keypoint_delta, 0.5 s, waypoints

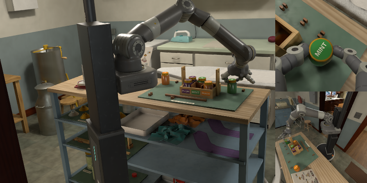R 527 548 1766, -2 71 70, 100 -1 4, 39, tips 0 -33 175, 30 113 167, 0 30 177, -30 115 165. Base. Camera 645, -2 31 95, 100 8 0

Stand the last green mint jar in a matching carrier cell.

R500458499515501501486501500t500518495i500489506m500473491r500493505 B500500500
